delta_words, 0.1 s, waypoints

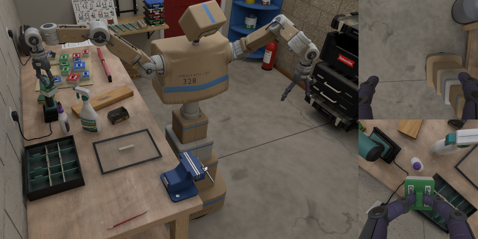R -605 767 1185, 0 100 0, 88 0 -47, 5, tips 0 -10 145, 0 12 146. L 596 818 1212, 0 100 0, -92 0 -39, 126, tips 0 75 146, 0 -74 147. Base. Camera 1965, 1 63 78, 100 -2 0

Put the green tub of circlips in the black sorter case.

R away 1 cw 1 close 5t500522488i500469481 L away 1 tipaway 0 B525499499
